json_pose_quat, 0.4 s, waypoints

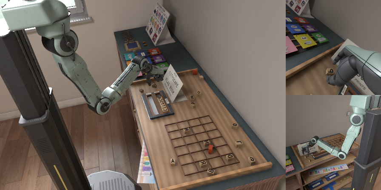R 514 349 896, -8 18 -98, 92 40 0, 31, tips 19 21 149, 19 90 150, 8 53 89, -13 48 79. Base. Camera 280 -1024 1802, 9 81 -58, 98 -19 -12
{"arm": {"position": [0.514, 0.349, 0.896], "rotation": [0.084, -0.547, -0.831, -0.053], "gripper": 0.031, "thumb": [0.019, 0.021, 0.149], "index": [0.019, 0.090, 0.150], "middle": [0.008, 0.053, 0.089], "ring": [-0.013, 0.048, 0.079]}, "base": [0.000, 0.000, 0.000]}

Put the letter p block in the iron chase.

{"arm": {"position": [0.515, 0.350, 0.896], "rotation": [0.036, -0.748, -0.661, -0.040], "thumb": [0.020, 0.021, 0.149], "middle": [0.008, 0.052, 0.089], "ring": [-0.013, 0.049, 0.079]}}
